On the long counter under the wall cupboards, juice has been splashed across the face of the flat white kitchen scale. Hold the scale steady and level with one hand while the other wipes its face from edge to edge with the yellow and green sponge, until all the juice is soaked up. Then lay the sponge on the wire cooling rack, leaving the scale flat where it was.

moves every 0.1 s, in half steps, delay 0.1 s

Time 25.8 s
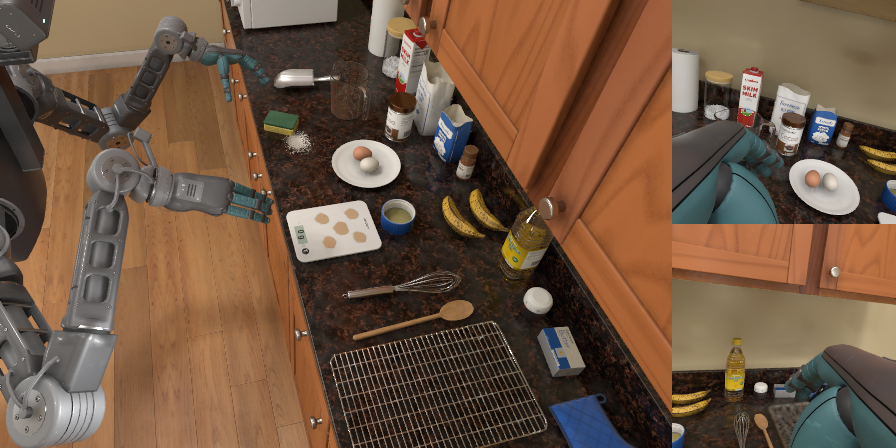C549 R466682416543581540590467470096t515488623i521606624m504606625r487607622e411697326 L453715546550569448425506434096t515512623i521394624m504394625r487393622e356756547

hold
B502500495
B508500481
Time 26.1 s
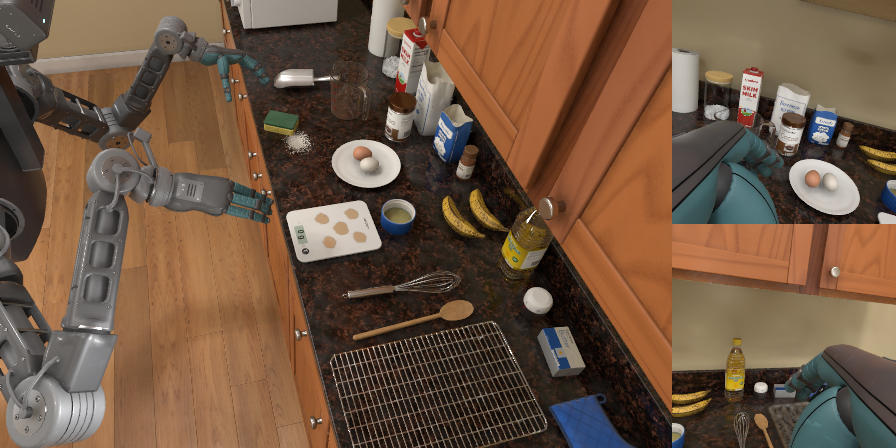C549 R466682416543581540590467470096t515488623i521606624m504606625r487607622e411697326 L453715546550569448425506434096t515512623i521394624m504394625r487393622e356756547

B516500462
B523501445
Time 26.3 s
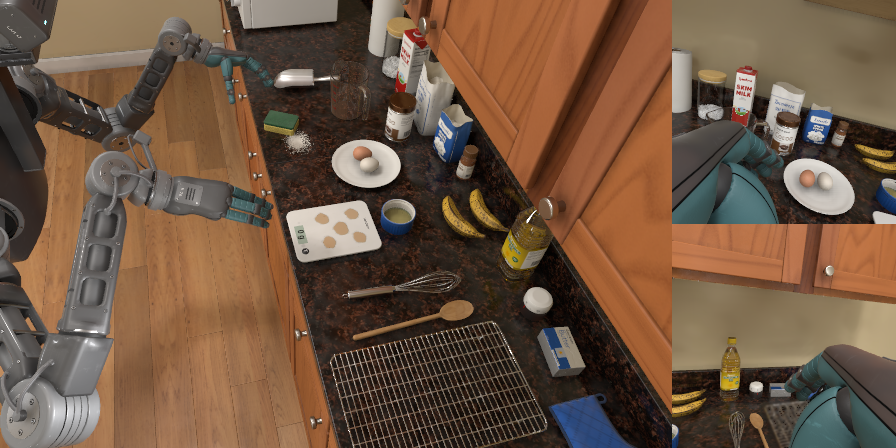C549 R466682412544581539589468467096t515488623i521606624m504606625r487607622e410697325 L458715542549569447423505437096t515512623i521394624m504394625r487393622e358756547

B527501435
B528502433
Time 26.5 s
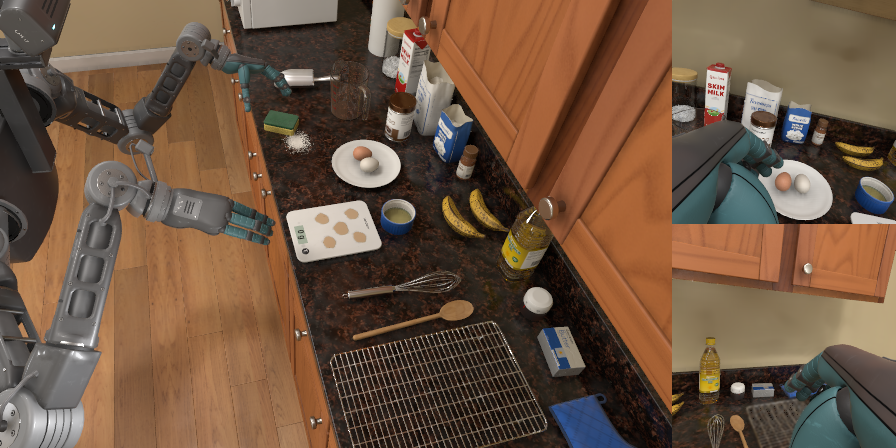C549 R468681403547581535585467460096t515488623i521606624m504606625r487607622e405697321 L471715533544569443418506444096t515512623i521394624m504394625r487393622e370756546

B526504438
B521505449
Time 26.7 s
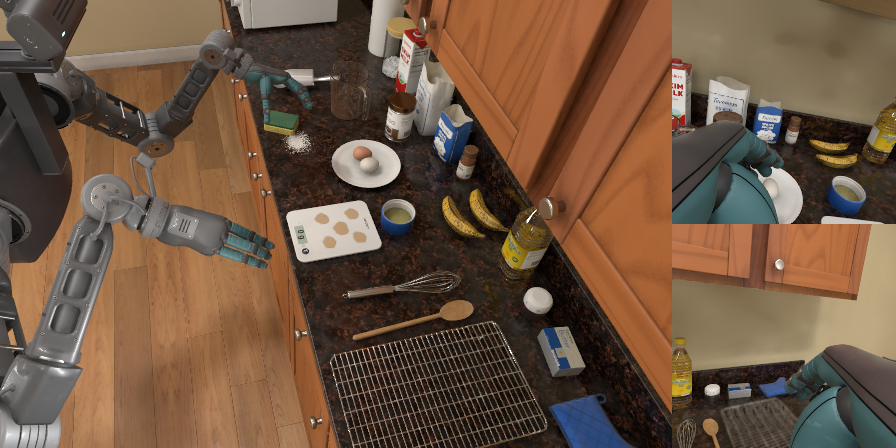C549 R469681392551581530581467452096t515488623i521606624m504606625r487607622e398697316 L484715521538569439413506452096t515512623i521394624m504394625r487393622e385756544

B513503465
B505501484
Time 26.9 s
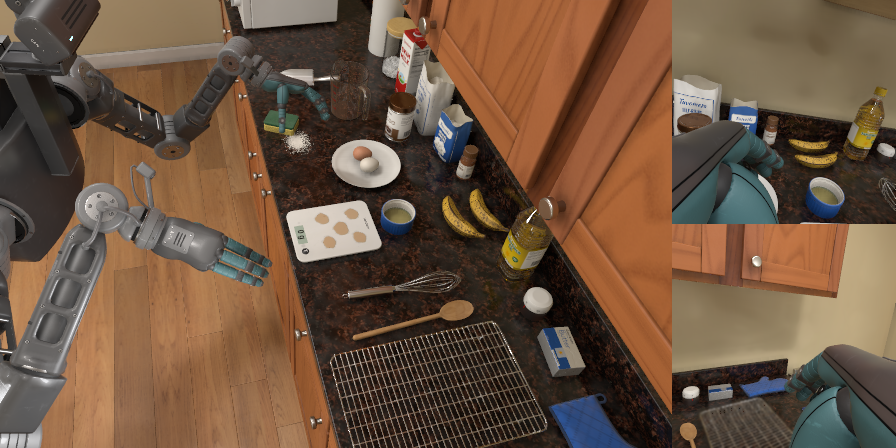C549 R469681384553581526577467445096t515488623i521606624m504606625r487607622e390697313 L494715512533569436409506459096t515512623i521394624m504394625r487393622e400756541

hold
hold
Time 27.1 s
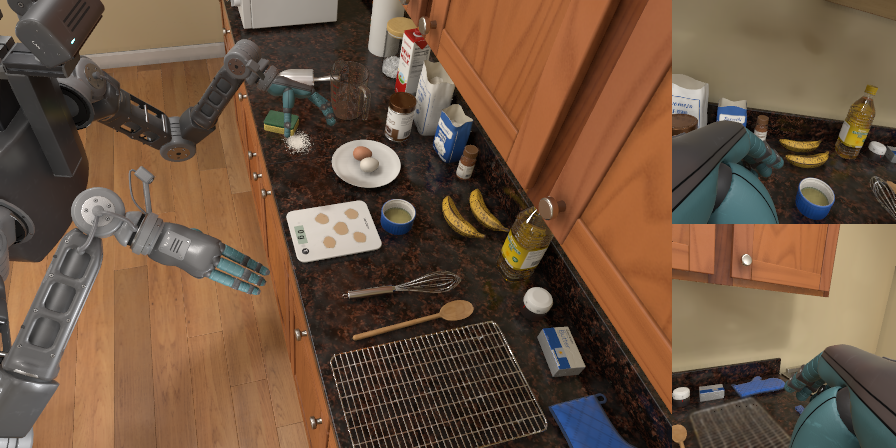C549 R468681382553581526577467445096t515488623i521606624m504606625r487607622e390697313 L495715510533569436409506459096t515512623i521394624m504394625r487393622e402756540

hold
hold
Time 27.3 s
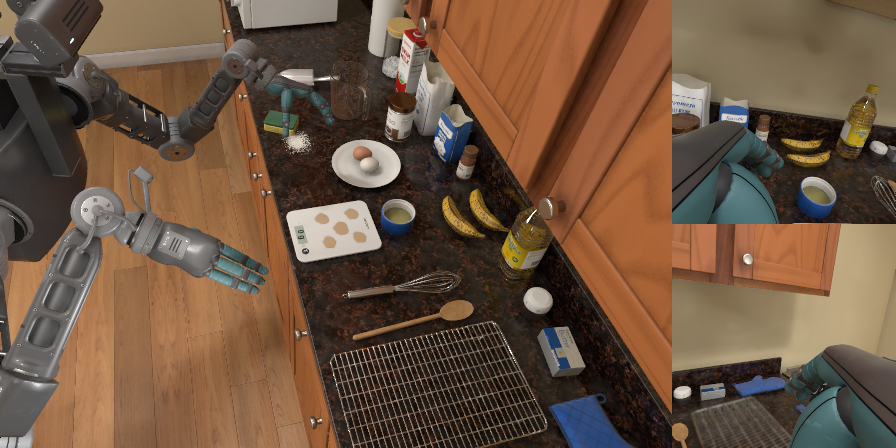C549 R468682383553581526577468445096t515488623i521606624m504606625r487607622e390697313 L494715511533569436409506459096t515512623i521394624m504394625r487393622e401756540

hold
hold
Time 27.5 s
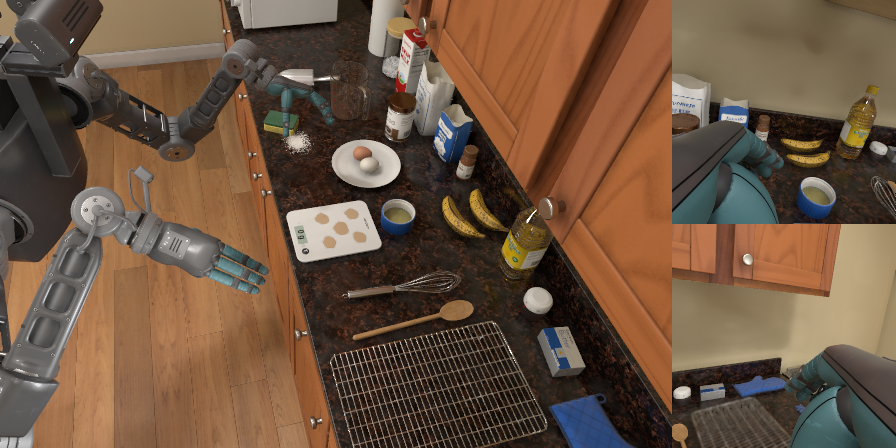C549 R468681383553581526577467445096t515488623i521606624m504606625r487607622e390697313 L494715511533569436409506459096t515512623i521394624m504394625r487393622e401756541

R506506508496494502500t500511501i500489501m500488500r500488500 L498502510504506498500
R513516518492486506500 L493506523509516496500
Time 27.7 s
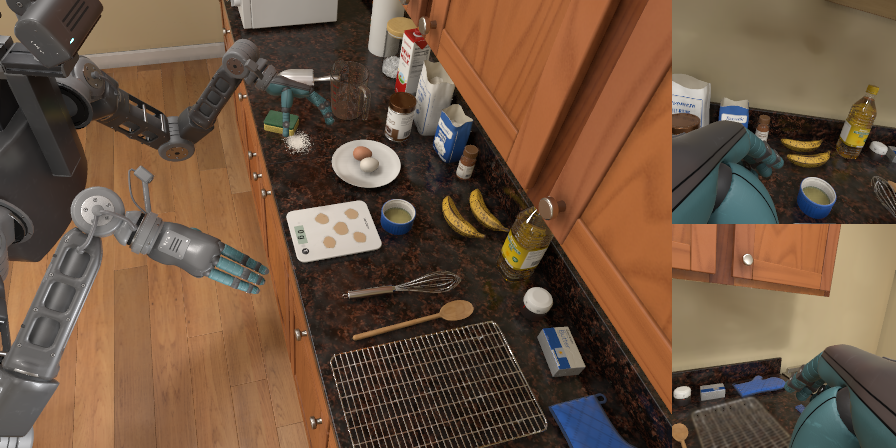C549 R468682383553581526577467445096t515488623i521605624m504606625r487606622e390697313 L494715511533569436409506459096t515512623i521394624m504394625r487393622e401756540

R521530536485474511500t500513501i500487500m500488500r500489500 L488514545516530492500
R528540551478462515500t500512500i500489500m500488500r500489500 L482520561523544487500
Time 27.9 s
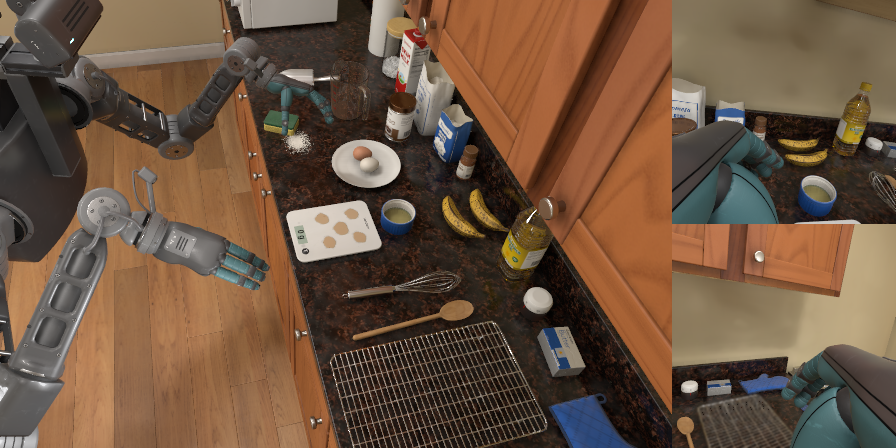C549 R470684385549583526581468451082t515498624i521595625m504595625r488596622e391698313 L493716514530571436406509466096t515512623i521394624m504394625r487393622e400756542

R533548562475456514500t500512500i500488500m500488500r500488500 L479524574524552485500
R534550568475452512500t500511500i500488500m500488500r500488500 L478524576523556483500
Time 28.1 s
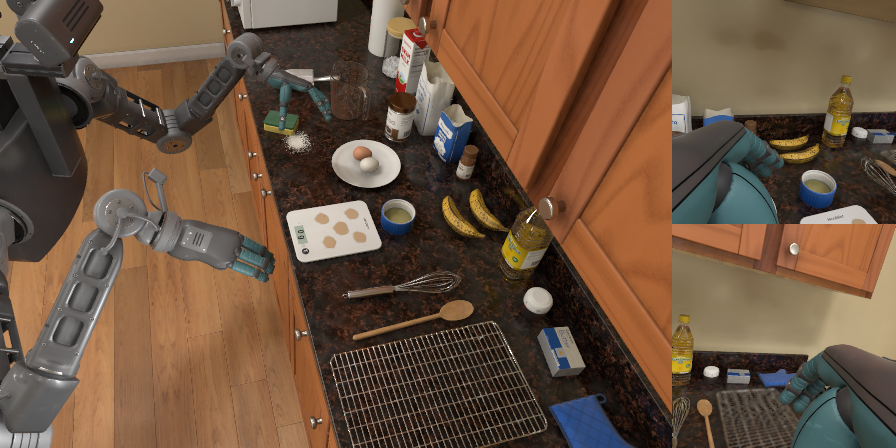C549 R473688391540588525589469466067t515505625i521587625m504588625r488589622e395699315 L491719521523575438403516483096t515512623i521394624m504394625r487393622e397755547

R533552571475450512500t500511500i500488500m500488500r500488500 L476526577523556483500
R530552570476448509500t500510500i500488500m500488500r500488500 L476526577522556481500e495478536
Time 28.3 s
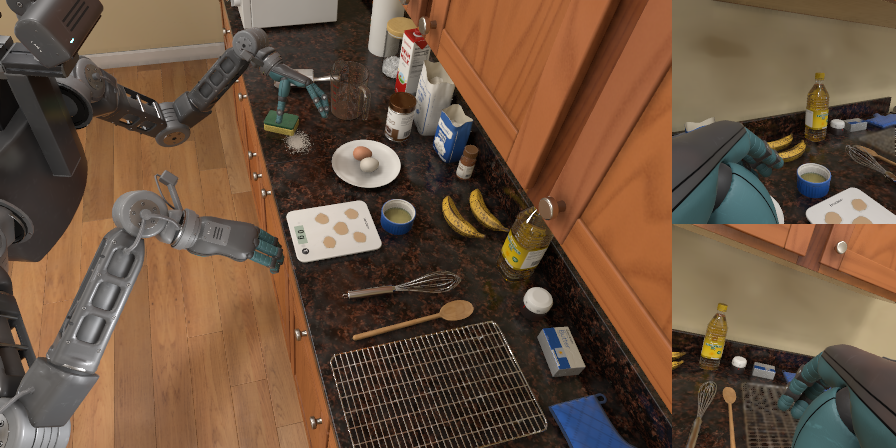C549 R477695399530593523595472490049t515514625i521578625m504579625r488580622e402702320 L488722531514579441403524509096t515512623i521394624m504394625r487393622e394752554

R527552571476448505500t500509500i500495500m500495500r500495500 L476526577520556477500e501476530
R525552572477448502500t500504500i500495500m500495500r500495500 L477526575519556475500e507472530
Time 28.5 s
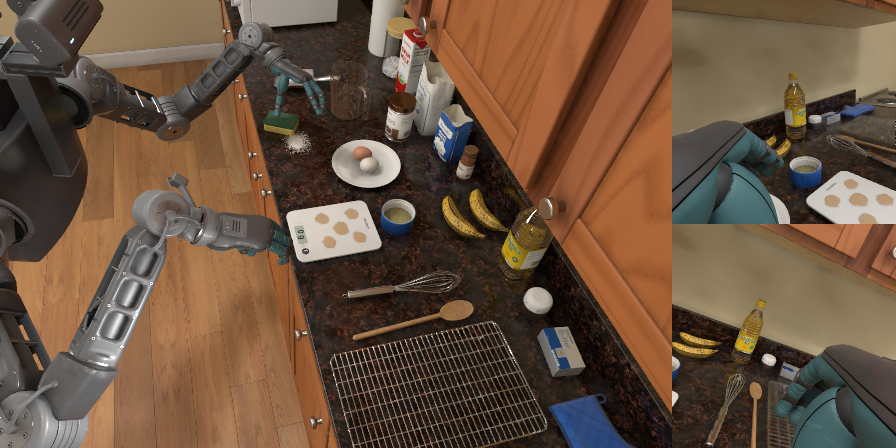C549 R480700406524595519596474510037t515520625i521572625m504573625r488573622e406704323 L486725539508582444409530530096t515512623i521394624m504394625r487393622e394750557

R522552576478448501500t500503500r500497500 L477526573521556475500e508468532
R519554575478448499500m500499500r500497500 L477524573522556472500e507464534
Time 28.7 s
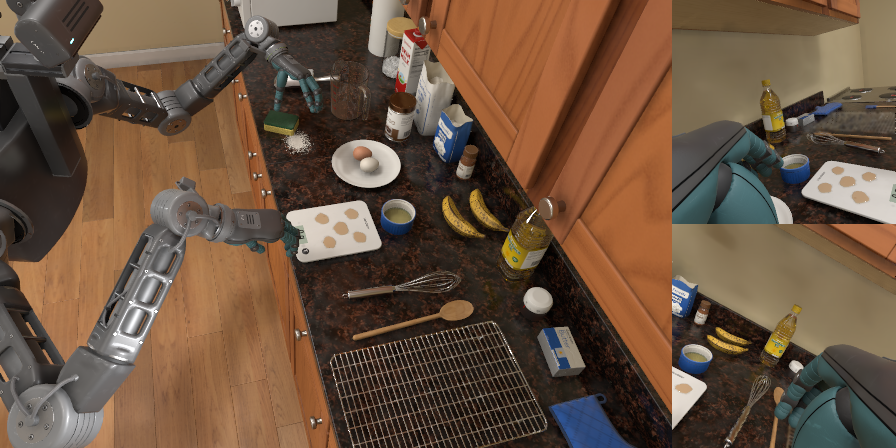C549 R482706414519597516593477529034t515522625i521570626m504571625r488571622e411706327 L483728546505585448420535549096t515512623i521394624m504394625r487393622e395747561

R518556576478448495500t501513497i500493498m500496499 L476524571521554470500e494452549
R518556576480448494500t500505499i500498499m500498499 L475524569521552470500e479440565
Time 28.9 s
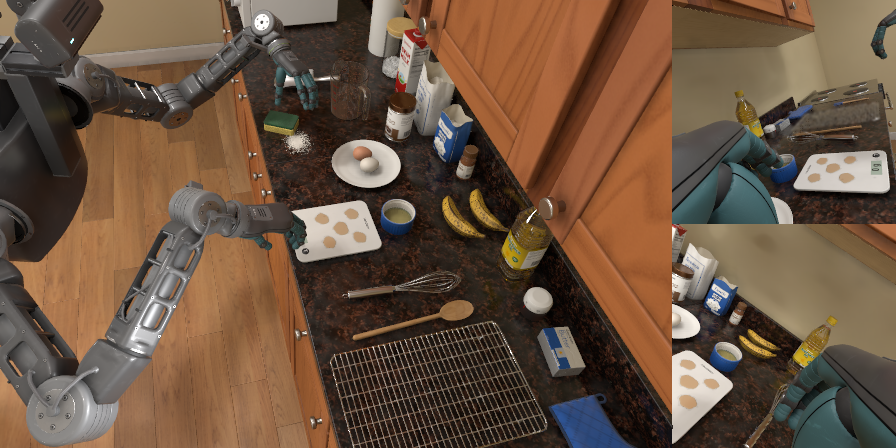C549 R484710419518598512588478543032t515523625i521569625m504571625r488570622e413707330 L481730552505588452431538562096t515512623i521394624m504394625r487393622e395745562

R517556578481448491500t500499500i500502500m500499500 L475524569523550469500e474432567
R515556579482446489500i500504501 L477524568525550468500e476430562
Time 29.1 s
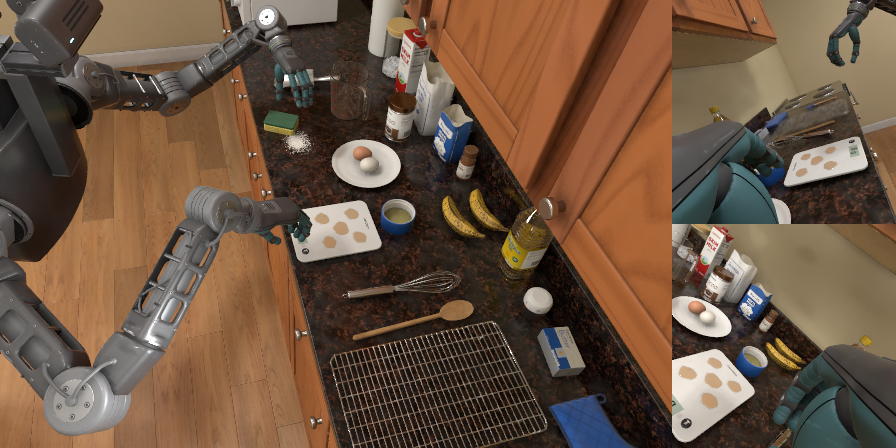C549 R486715427518598508578481560023t515529623i521566624m504568625r488570622e417708334 L479732559506590457448539576096t515512623i521394624m504394625r487393622e393739569

R512558578482446486500 L477522564524548467500e481430553
R510560577482448484500 L477524564527548468500e483434543
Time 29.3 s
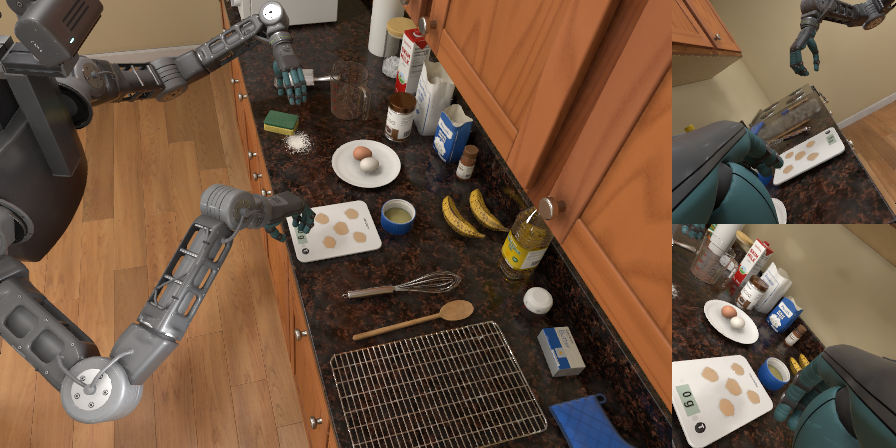C549 R488723437522598505560483578029t515525624i521569625m504569625r488570622e422711342 L476735568511593465471537588096t515512623i521394624m504394625r487393622e390729578

R508558578483450482500 L476522562529548467500e487438535
R510558577484450481500 L476524562529548469500e487442528
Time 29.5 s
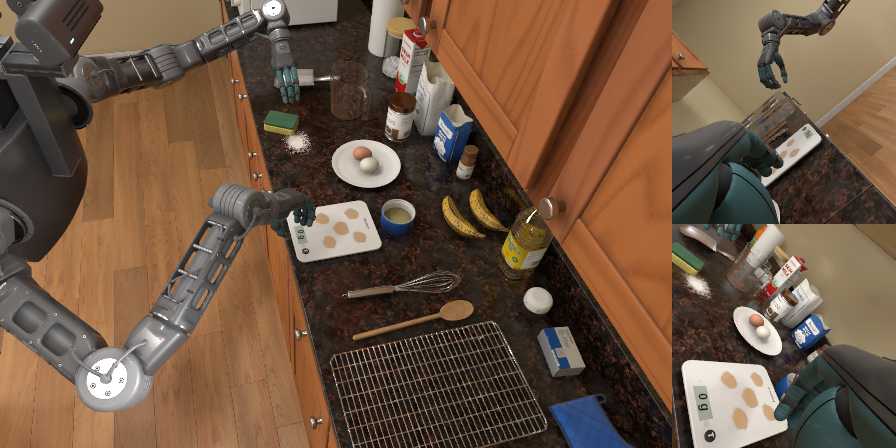C549 R489727443525597503549485586030t515524624i521569625m504569625r488570622e424712344 L475737573515594470486532594096t515512623i521394624m504394625r487393622e389725580

R508556574484452481500 L477522559529546469500e489450523
R506554565485454478500 L478522557529542473500e489458518
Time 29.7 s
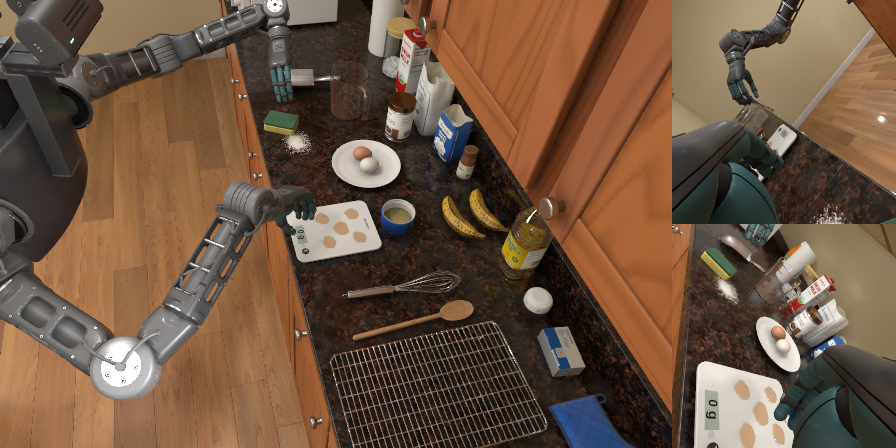C549 R490733451531595503532487594030t515524624i521569625m504569625r488570622e426713350 L473740580521595476505524597096t515512623i521394624m504394625r487393622e388719583

R504540551490466483500 L484516541524532480500e487466515
R502528532494478487500 L489510525516520488500
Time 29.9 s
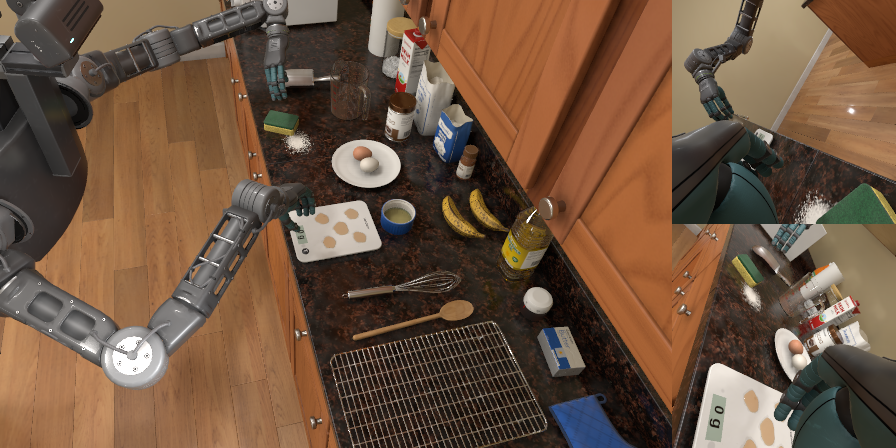C549 R492739458538592503514491599030t515524624i521569625m504569625r488570622e429715357 L470742587528594482523511597096t515512623i521394624m504394625r487393622e386713586

R502512514497488493500 L494504511508510494500
R502506504
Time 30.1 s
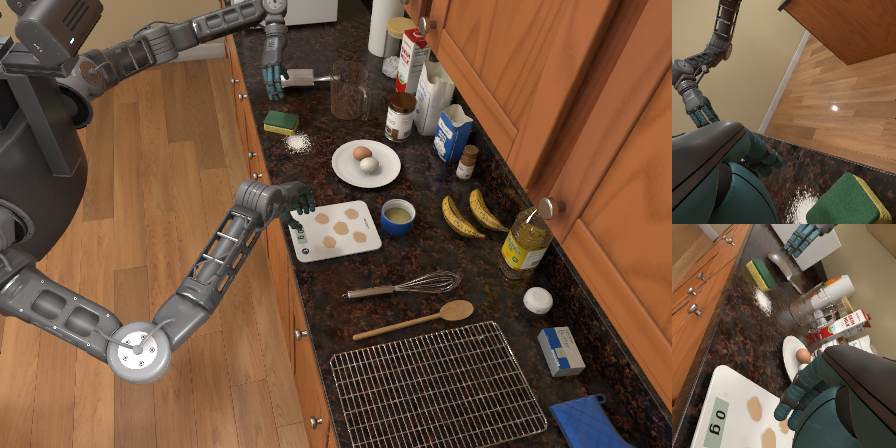C549 R492740460541591504510492599030t515524624i521569625m504569625r488570622e429716358 L470742588530594484527508596096t515512623i521394624m504394625r487393622e386712586

L500500500
hold
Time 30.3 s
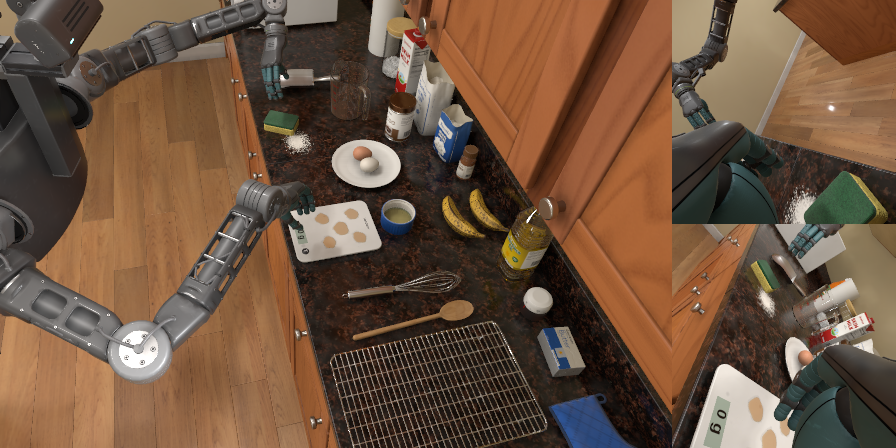C549 R492741460541591504508492599030t515524624i521569625m504569625r488570622e429716358 L470742588530594484528507596096t515512623i521394624m504394625r487393622e386712586

L502502499t500495501i500505501m500506500r500506500
L500510496t500496501m500501500
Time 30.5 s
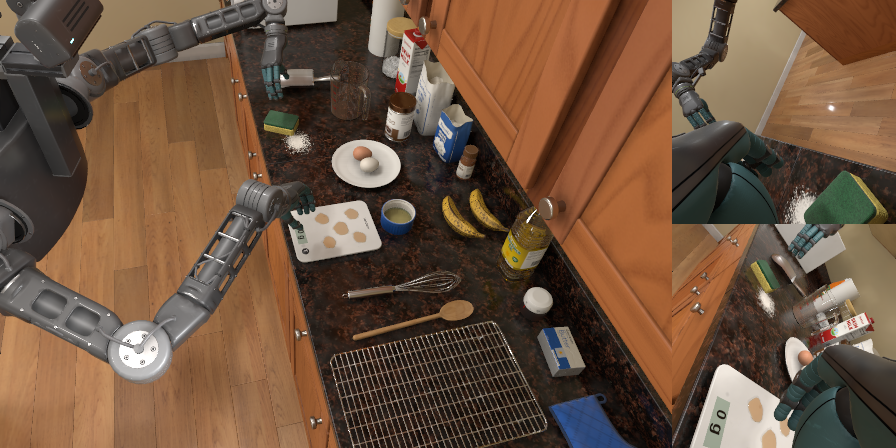C549 R492741460541591504508492599030t515524624i521569625m504569625r488570622e429716358 L470742588530594484528507596096t515512623i521395624m504394625r487393622e386712586

L498520492t500492502i500505501m500504500r500508500
L496538486t500494500i500506500m500505500r500505500
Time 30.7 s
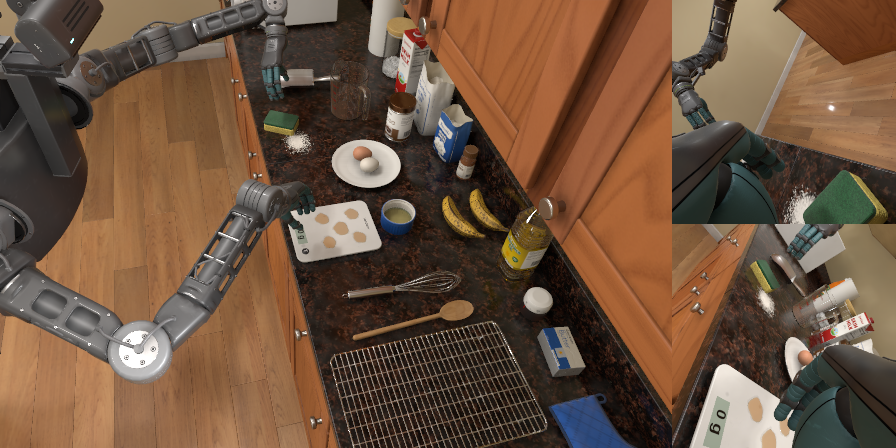C549 R492741460541591504509492599030t515524624i521569625m504569625r488570622e429716358 L470744588530594484527507596095t515508624i521399625m504397625r488399622e386713586

L497552479t500495500m500505500r500505500
L495562476t500497500i500504500m500505500
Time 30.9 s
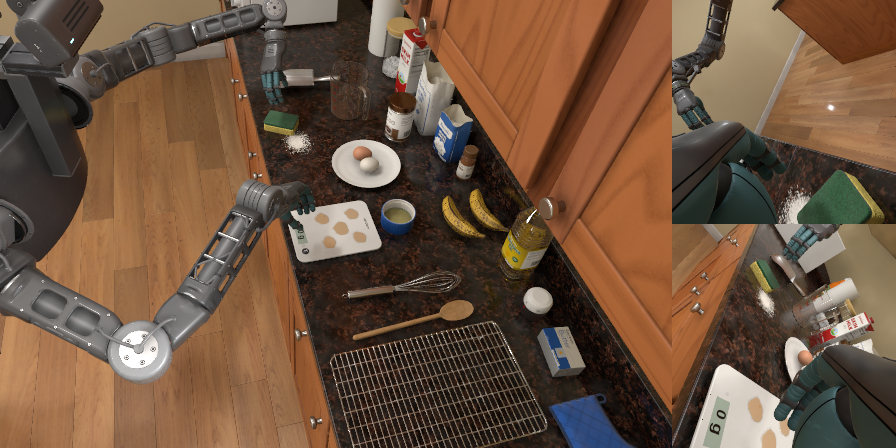C549 R492741460541591504509492599030t515524624i521569625m504569625r488570622e429716358 L469748586530594484527507596086t515503625i521403626m504400625r488402622e384714586

L496564473t500499500i500501500m500501500r500502500
L498560477t500494501i500503501m500502500
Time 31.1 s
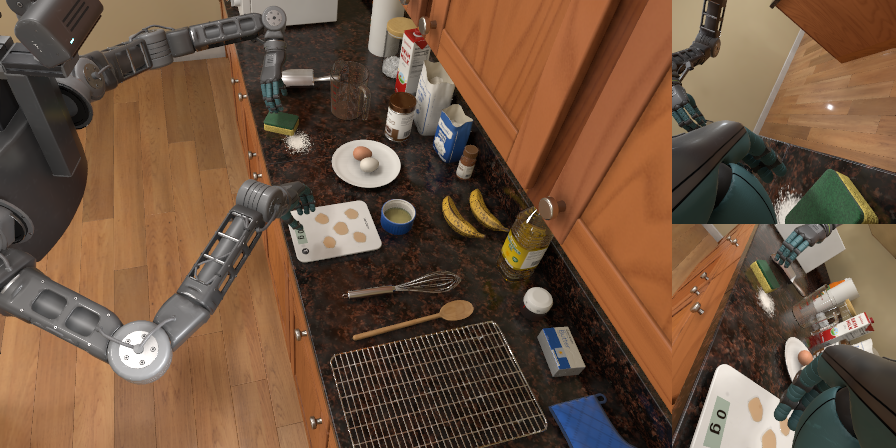C549 R492741460541591504509492599030t515524624i521569625m504569625r488570622e429716358 L469756583530594484527507596083t515502625i521405626m504403625r488405622e382716586

L502554481t500499500i500501500m500503500
L506544489499498498500t500497500i500502500m500502500
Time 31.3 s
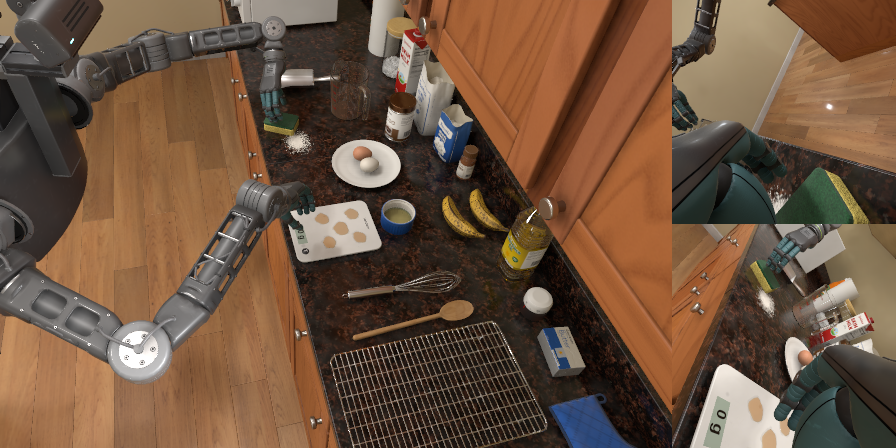C549 R492741460541591504509492599030t515524624i521569625m504569625r488570622e429716358 L469762581530594484527507596078t515499625i521407626m504404625r488405622e381719585

L510538493t500493500i500504500m500502500
L511532495t500502500i500499500
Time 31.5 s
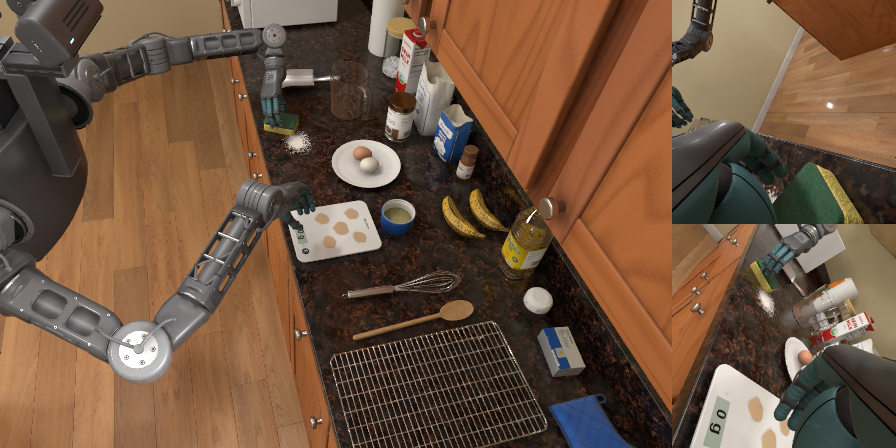C549 R492741460541591504509492599030t515524624i521569625m504569625r488570622e429716358 L470766580531594484527507596075t515497625i521408626m504405625r488405622e381721585

L511530495t500498500i500504500m500506500r500506500
L507522497t500492499i500510499m500512500r500512500
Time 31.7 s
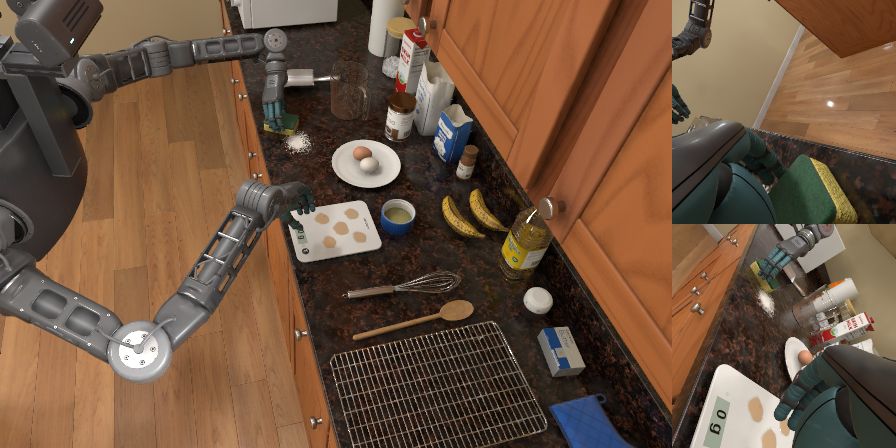C549 R492741460541591504509492599030t515524624i521569625m504569625r488570622e429716358 L471768579531594484527507596075t515497625i521408626m504406625r488405622e382721584

L504516498t500492499m500512500r500512500
L502508499t500491500i500511500m500512500r500512500
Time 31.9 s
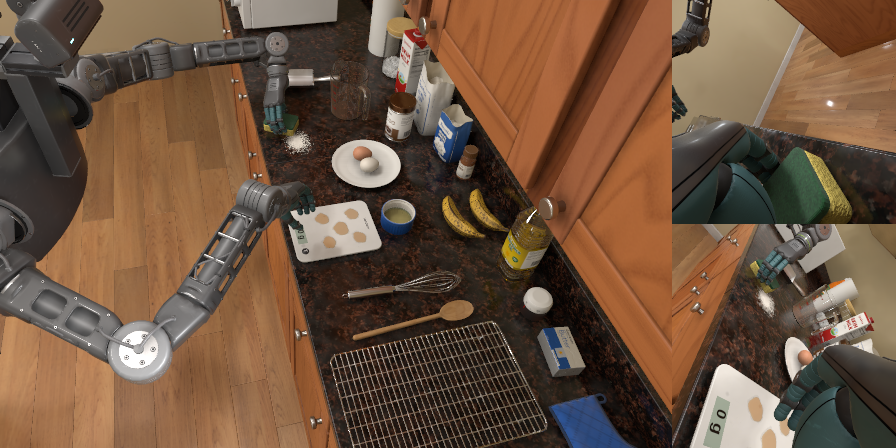C549 R492741460541591504509492599030t515524624i521569625m504569625r488570622e429716358 L471770579531594484527507596061t515492624i521416625m504416625r488415622e383723583

Lt500490500i500505500m500505500r500505500
Li500505500m500505500r500505500
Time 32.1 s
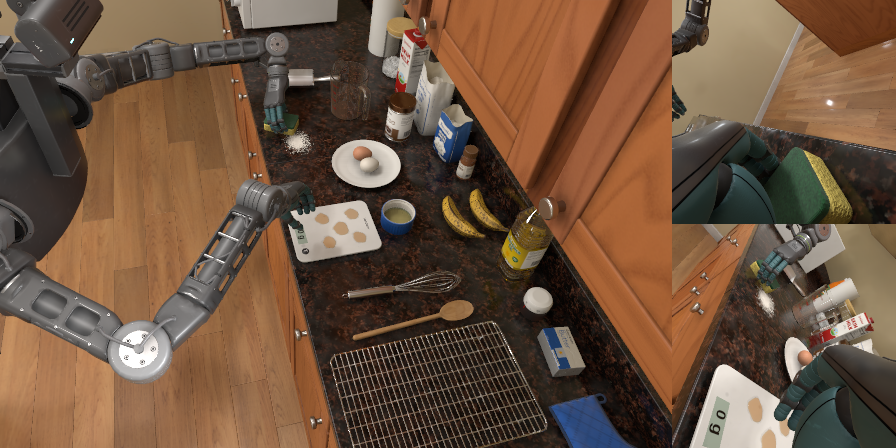C549 R492741460541591504509492599030t515524624i521569625m504569625r488570622e429716358 L471770579531594485527507596057t515491624i521420625m504419625r488420622e383723583

Lt500499500i500501500m500501500r500506500
Lt500494500i500504500m500503500
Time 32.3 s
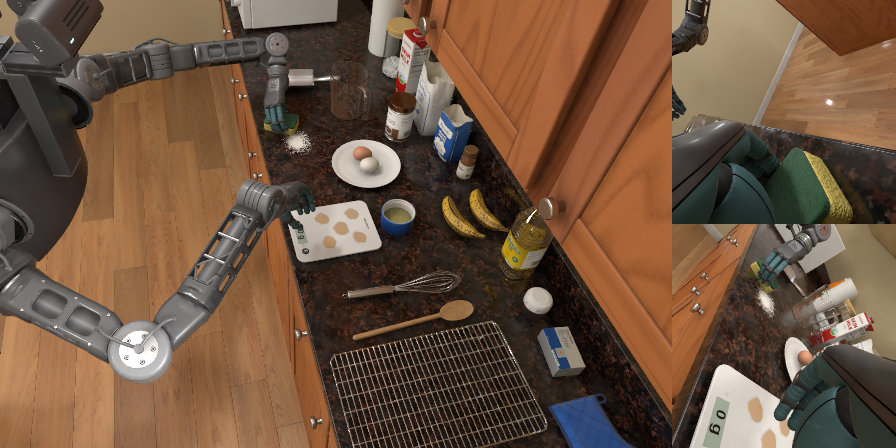C549 R492741460541591504509492599030t515524624i521569625m504569625r488570622e429716358 L471770579531594485527507596054t515490625i521421625m504420626r488422622e383723583

Lt501489499i500507499m500504499r500505500
Lt501486499i500508499m500505499
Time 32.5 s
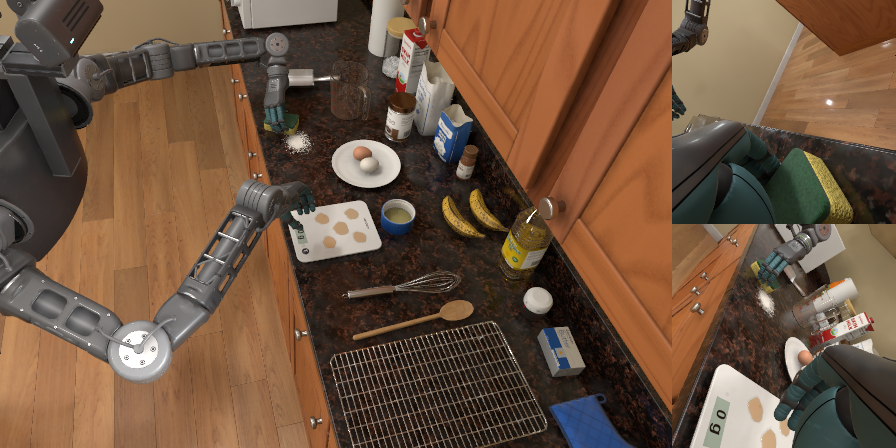C549 R492741460541591504509492599030t515524624i521569625m504569625r488570622e429716358 L471770579531594485527507596054t515490625i521421625m504421626r487424622e383723583

Lt501486499i500508499m500505499r500504500
Lt501486498i500507499m500505499r500504500
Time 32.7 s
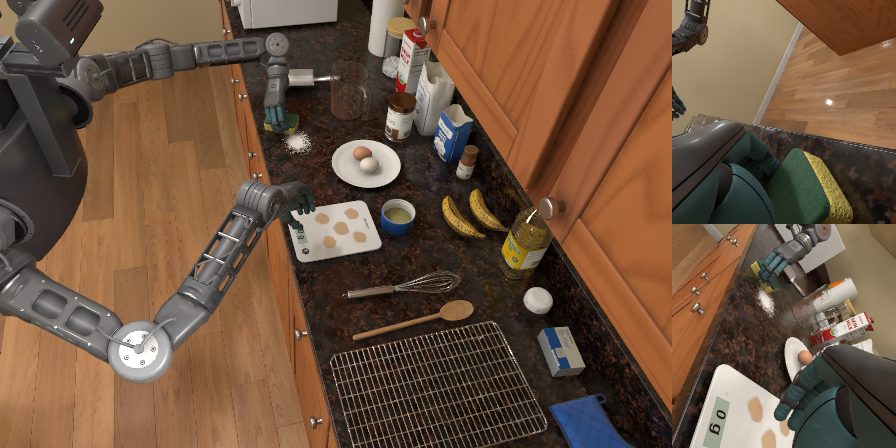C549 R492741460541591504509492599030t515524624i521569625m504569625r488570622e429716358 L472770579531594485527507596049t515487624i521425625m504423625r487425622e383723583

Lt501486498i500507499m500505499r500505500
Li500507499m500505499r500505500
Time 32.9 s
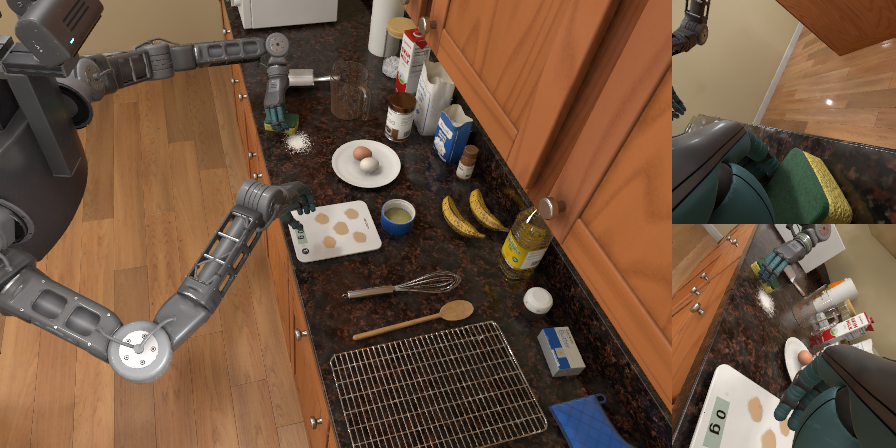C549 R492741460541591504509492599030t515524624i521569625m504569625r488570622e429716358 L472770579531594485527507596044t515485624i521427625m504425625r487426622e383723583

Lt501488499m500505500r500505499
R499504503501500497500 L499498498m500505500
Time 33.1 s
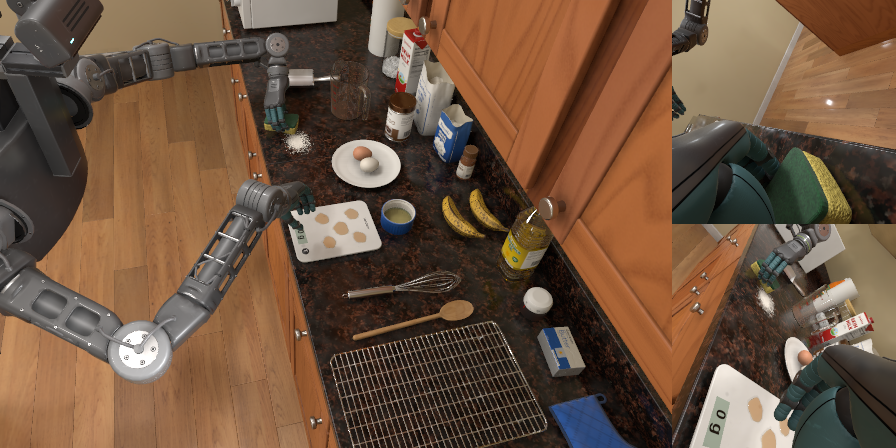C549 R492741460541591504509492599030t515524624i521569625m504569625r488570622e429716358 L472771579531594485527507596041t515483624i521429625m504426625r487428622e383723583

R496514506501500493500 L499490498t501490499i500505500r500504499
R493532514500500485500 L502474495t500493499i500504500r500505500
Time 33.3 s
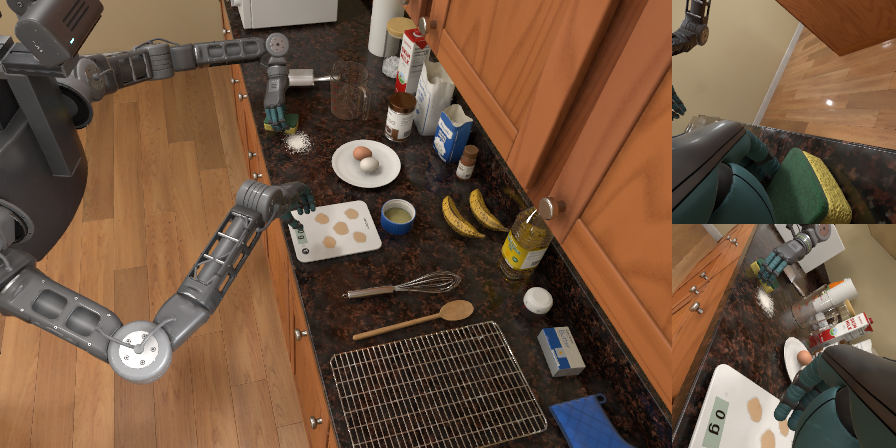C549 R492741461542591504508492599030t515524624i521569625m504569625r488570622e429716358 L471770579531594485527507596039t516482624i521429625m504427625r487429622e383723583

R491550524502500475500 L506454489500498500500t499496500i500503500e497482508
R489562534504500470500 L515442471500496500500e500480509
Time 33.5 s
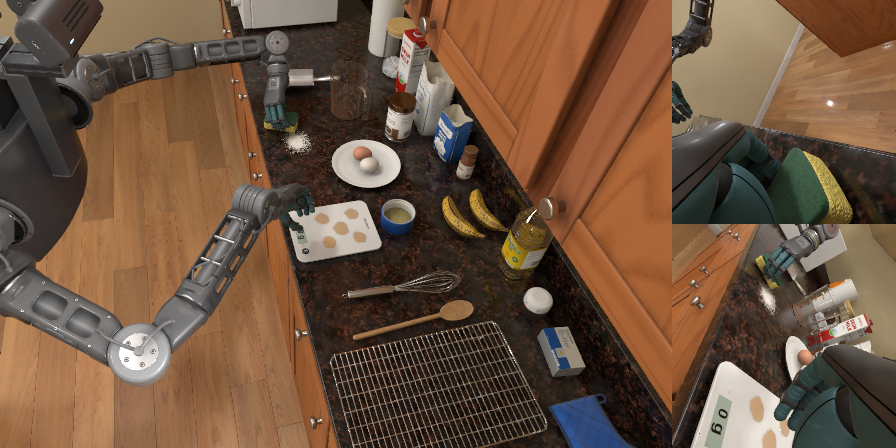C549 R492745462548588504508492599030t515524624i521569625m504569625r488570622e429718358 L472767578531594484527507596040t516483624i521429625m504428625r487431622e383722583

R487568535502500466500 L525440449501492502500t499496500i500502500m500502500
R488564532501500469500 L535448428500490500500
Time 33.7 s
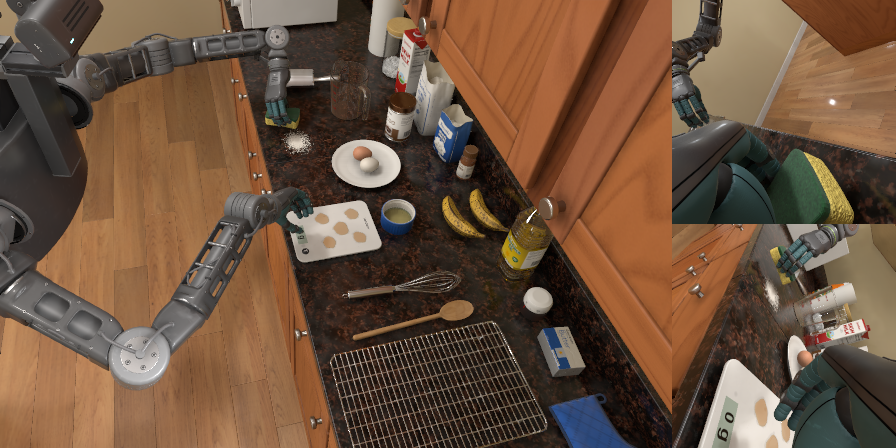C549 R491751466557582505507490599030t515524624i521569625m504569625r488570622e427722358 L473761575531594485525507597042t516485625i521429625m504428625r487431622e383720584

R491554524502500475500 L541458417500488500500t500495500
R494542516501500484500 L545474408498486501500
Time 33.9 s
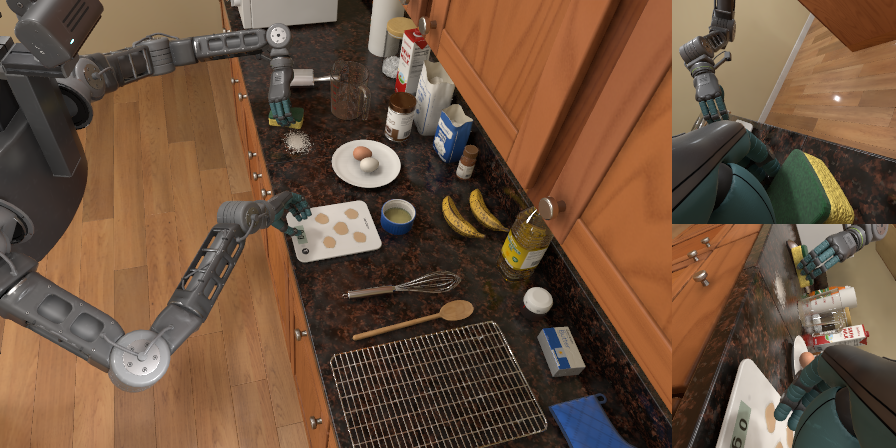C549 R491757469565575504506489599030t515524624i521569625m504569625r488570622e425728360 L477756567531594487521507598043t516486625i521428626m504428626r487431622e384720584

R496534506 L547486403498484501500t499495499i500502499
R500528500501500497500 L548496400499484498500m500502499
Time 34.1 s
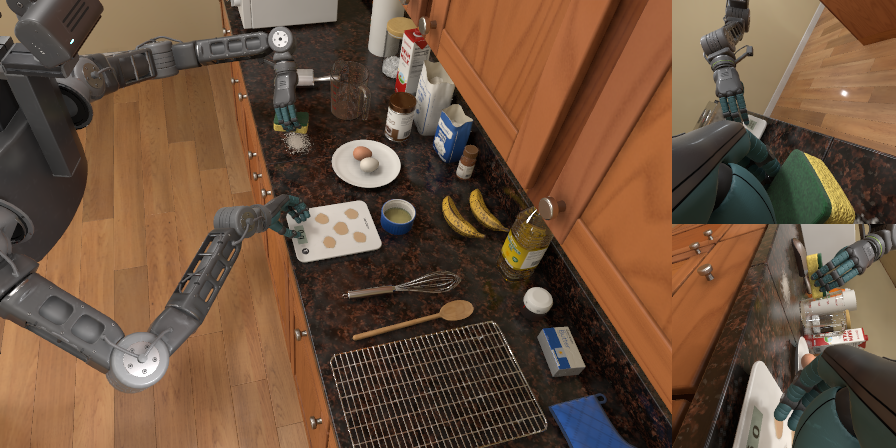C549 R490761470569572505506488599030t515524624i521569625m504569625r488570622e423732361 L482754558531594488516507599044t516487625i521428626m504428626r487432622e386721583

R501524497 L548500400499484498500
R500520500 L551500401499484498500t499494500i500502500
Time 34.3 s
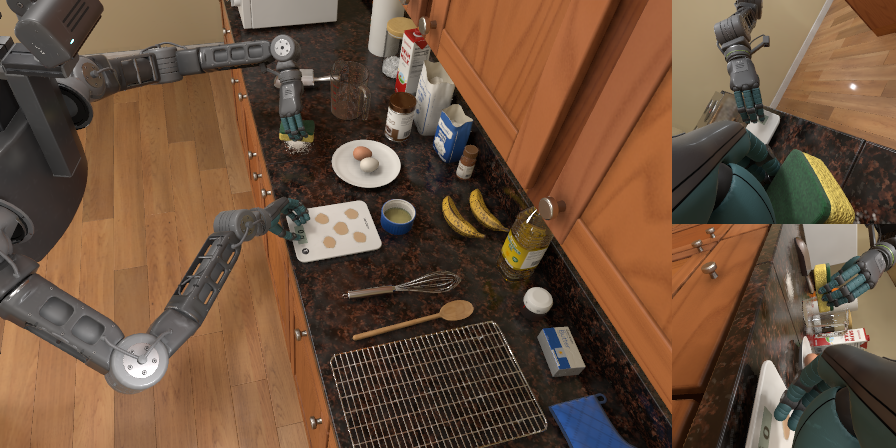C549 R490764470569572505506488599030t515524624i521569625m504569625r488570622e422734361 L486753548532594490510507599045t516488624i521427625m504428626r487432622e389724580

R500516500 L551500401499484498500t499492500i500503500
L550500399499484498500t499490500i500504500
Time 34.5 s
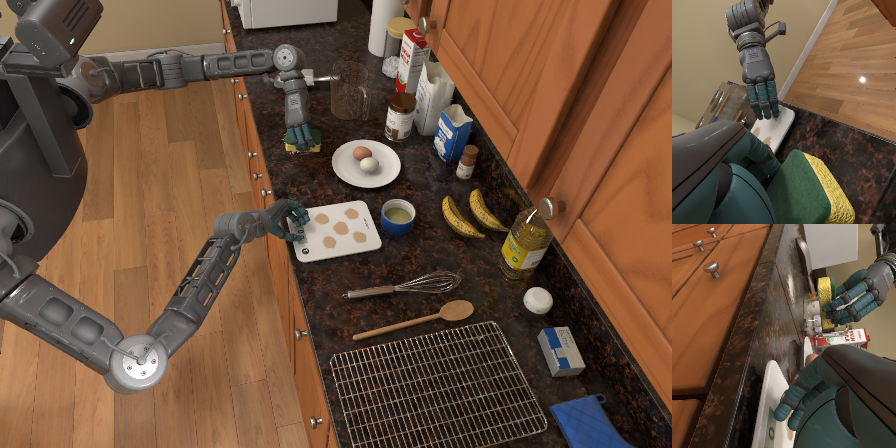C549 R490765470570571505505488599029t513524624i521568625m504569625r488570622e422734362 L491753538533594492504507600046t516488625i521427625m504428625r487432622e393727577

R501514497t503500501 L548500400499486498500m500503499
Rt504500501i501502501 L548500400499486498500t499491499
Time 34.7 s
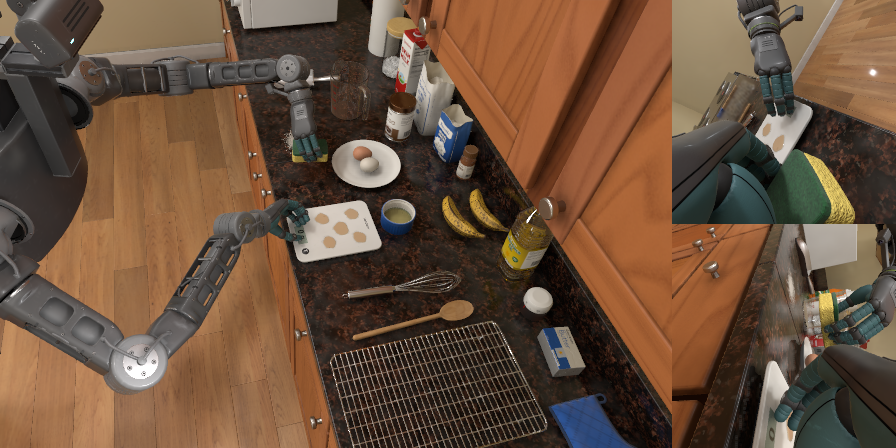C549 R490765471570571505505487599029t512524624i520568625m504569625r488570622e421735362 L498753525534594494498507600044t516486625i521428626m504428625r487432622e400730571

Rt505500501 L547500403499484498500t499493499
Rt506500501 L546506406499484498500i500503500m501502500e546510457
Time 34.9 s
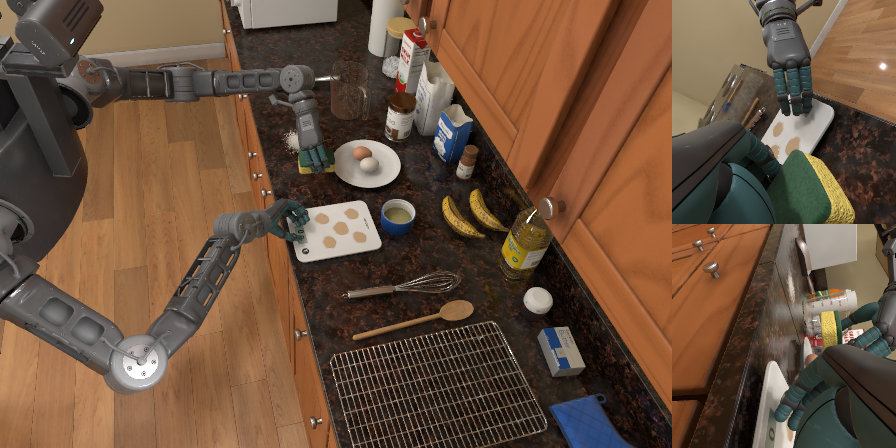C549 R490765471570571505505487599029t512524624i520568625m504569625r488570622e421735362 L501753517534594496494507600043t516486625i521428626m503428625r487432622e403731569

L544512411499486498500t499495500i500502500
Rt507500500i501503501 L541518417499488498500
